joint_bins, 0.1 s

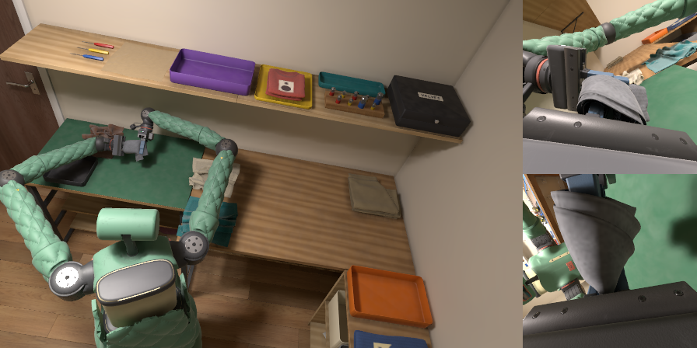R joints 108 37 -105 84 152 -101 -13, 757 -140 149, -67 36 -64, 57 -31 -76, 10. L joints 103 25 -113 84 -153 -67 -155, 787 -115 162, -48 -87 9, -64 28 -71, 16. Torso joints 406. Base. Camera -683 -39 1547, 58 -36 -73, -38 -91 15

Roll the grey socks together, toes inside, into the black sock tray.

128 128 128 128 128 128 128 17 128 128 128 127 128 127 128 36 128 128 128 128
